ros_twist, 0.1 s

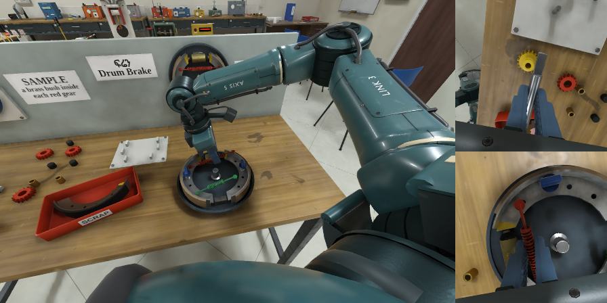R 438 -182 77, -9 -28 -96, -96 30 0, 11. L 544 392 153, 0 0 -100, 96 -30 0, 10. Base. Head -29 43. Camera 102 -39 436, 65 -35 -68, -48 -88 0

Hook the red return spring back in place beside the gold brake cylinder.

right_twist: {linear: {x: 0.001, y: -0.009, z: -0.040}, angular: {x: 0.50, y: -0.21, z: -0.05}}
right_gripper: {position: 0.000}
left_twist: {linear: {x: 0.000, y: 0.000, z: 0.000}, angular: {x: 0.00, y: 0.00, z: 0.00}}
left_gripper: {position: 0.000}
cmd_vel: {linear: {x: 0.000, y: 0.000}, angular: {z: 0.00}}
head: {pan: 0.00, tilt: 0.00}
